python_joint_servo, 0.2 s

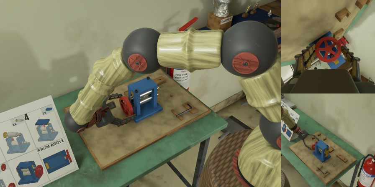R joints -27 37 54 56 -61 77 6, 619 38 85, 13 -88 -45, 83 -15 54, 95. Torso joints 296. Base. Camera -43 548 880, 56 -51 -65, -69 -73 -2
arm.servo_j([-0.472, 0.643, 0.946, 0.986, -1.057, 1.337, 0.102])
arm.gripper.move(0.095)
torso.move(0.296)
base.move(0.000, 0.000, 0.000)

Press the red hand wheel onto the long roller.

arm.servo_j([-0.473, 0.643, 0.946, 0.986, -1.058, 1.340, 0.102])
arm.gripper.move(0.086)
